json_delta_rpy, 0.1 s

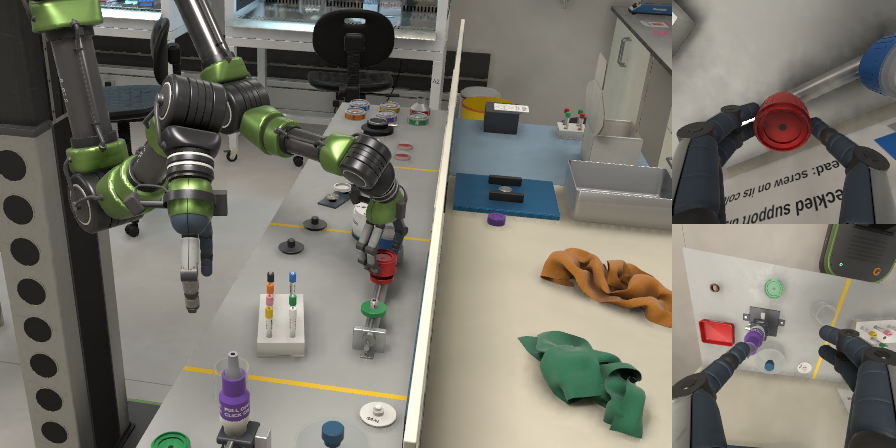R 382 -497 1107, 0 0 -100, -25 97 0, 74, tips 0 -46 146, 12 45 147, -12 45 147. L 589 -15 918, 0 0 -100, 53 85 0, 50, tips 0 34 145, 12 -33 146, -12 -34 147. Base. Camera 707 -1334 1622, -14 89 -43, 98 18 3

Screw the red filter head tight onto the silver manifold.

{"left": {"position": {"x": 0.2, "y": -0.1, "z": -1.7}, "rotation": {"roll": 0.0, "pitch": 0.1, "yaw": -5.7}, "grip": 0.28}}
